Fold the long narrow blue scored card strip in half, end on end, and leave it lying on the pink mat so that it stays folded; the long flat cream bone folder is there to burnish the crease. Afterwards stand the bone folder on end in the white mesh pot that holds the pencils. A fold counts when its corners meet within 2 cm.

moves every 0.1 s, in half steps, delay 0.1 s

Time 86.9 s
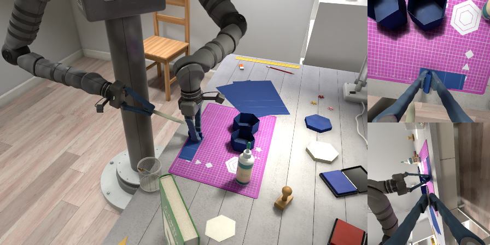C538 R470653462589526464475596510004e335615511 L510667439512599495462500407002e547593512

L502448504
L503428506
L503414508
L504408507
L503406508
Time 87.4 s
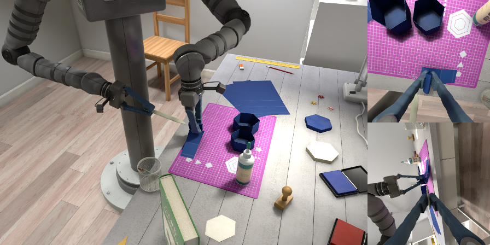C538 R470653462589526464476596510004e335615511 L511657439512599495462500407003e550589512

L503408508
L504422507
L503442506
L502464504
hold
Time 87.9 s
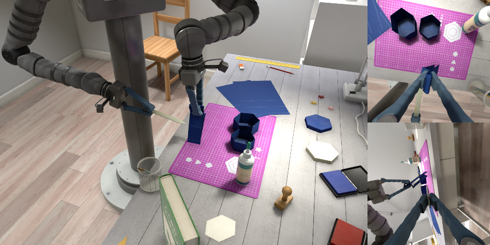C538 R470653462589526464475596509004e335615511 L511639441512599495462500407003e556578509

hold
hold
hold
hold
hold
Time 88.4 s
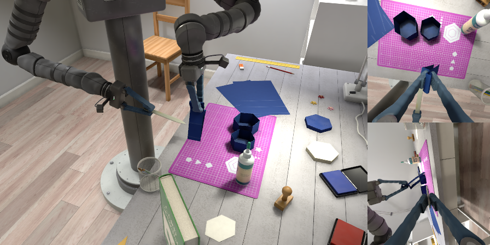C538 R470653462589526464475596510004e335615511 L512637441512599495462500407003e556577509

hold
hold
R500494497498502496500
R501488493497502492500
R501478484494504483500
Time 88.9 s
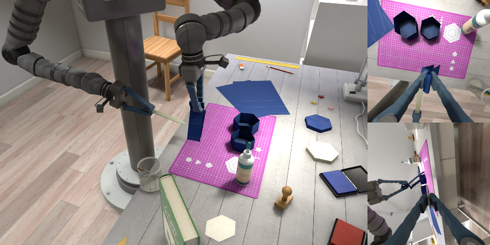C538 R470653462590525463477597509004e336615512 L512637441512599495462500407003e556577509

R505468477490504476500
R515468473490506476500
R526474470491506480500
R542482471494504486500
R553490470
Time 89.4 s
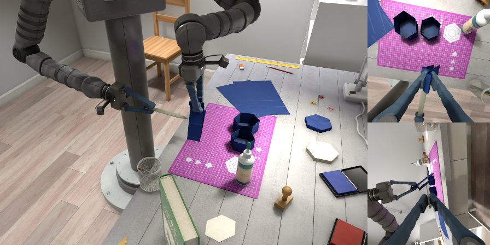C538 R473647457591511460490599504004e344619521 L512637441512599495462500407003e556577509

R560496472
R563498474500500500500
R563500474
R563500474
R555500477
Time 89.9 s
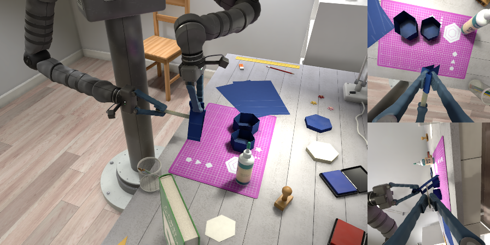C538 R485646452591508459493600503004e354625514 L512637441512599495462500407003e556577509

R543500483
R527500489
hold
hold
hold
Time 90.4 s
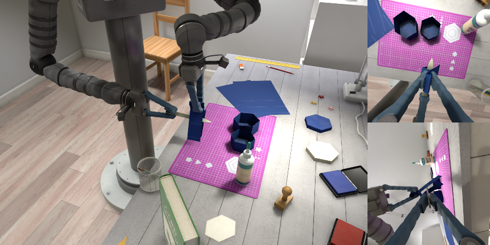C538 R492646449591508459492600503004e358627510 L512637441512599495462500407003e556577509

hold
R504504510
R509508520
R514512532
R517512541
R519504546
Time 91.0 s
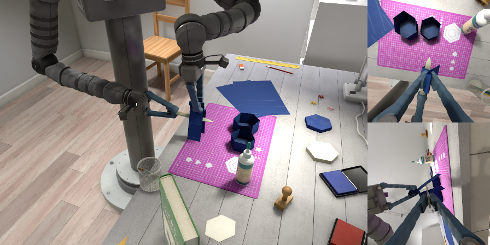C538 R493647451591508459492600503004e360627513 L512637441512599495462500407003e556577509

R520494549
R518480545
R517470541
R514460532
R511454527e490498490
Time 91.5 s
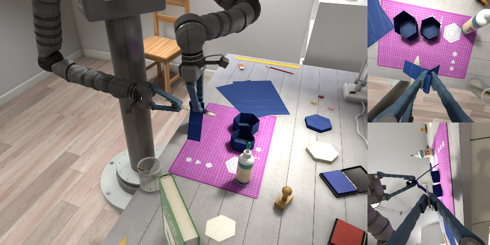C538 R497645461591509459492600503004e362627521 L512637441512599495462500407003e556577509

R505448515e485498475
R503446506
R500452497
R498460496
R498474496
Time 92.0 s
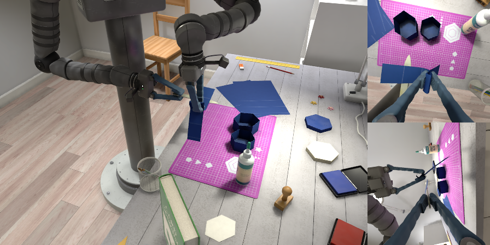C538 R498635463591509459492600503004e359627515 L512637441512599495462500407003e556577509

hold
hold
hold
hold
R496496499
R491496497
